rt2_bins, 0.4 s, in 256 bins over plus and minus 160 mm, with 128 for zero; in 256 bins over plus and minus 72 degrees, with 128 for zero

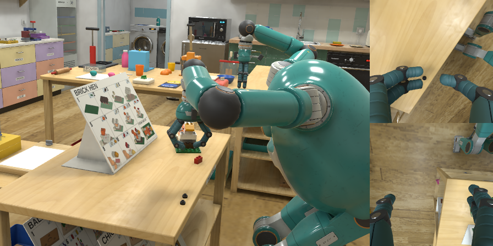R 248 -462 944, 0 1 -100, 0 100 1, 126, tips 0 -75 146, 12 74 147, -12 74 147. L 403 193 843, 1 -1 -100, -94 -33 -1, 26, tips 0 22 130, 12 -21 131, -12 -21 131. Base. Camera 286 1335 1251, 11 -95 -28, -99 -13 5

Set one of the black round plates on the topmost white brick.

0 128 128 128 128 128 128 0 128 128 128 128 128 128 128 128 128 122 185 87 129 128 131 203 128 128 128 128 128 128 128 128 128 128 128 128
